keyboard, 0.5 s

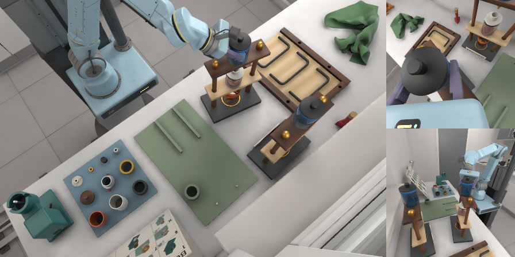R 96 698 487, 83 55 -8, -10 0 -100, 61. Base. Camera 1055, -5 93 35, 100 5 0

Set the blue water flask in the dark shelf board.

> f1 w1 j1 z11
